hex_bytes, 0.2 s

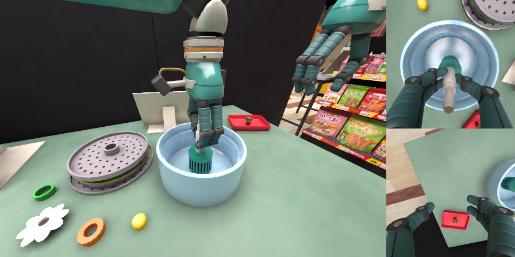R 268 55 276, 0 100 0, -98 0 -19, 62, tips 0 -40 146, 12 39 147, -12 39 147. L 17 156 231, 1 100 0, -38 0 93, 11, tips 0 15 144, 12 -13 146, -12 -13 146. Base. Head -11 30. Camera 251, 0 50 87, 100 0 0

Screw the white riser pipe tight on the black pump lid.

8008008008008008008068008008008008008008008008007F880080380B7FCD4EFFF800800800800800800800800800800800800800800
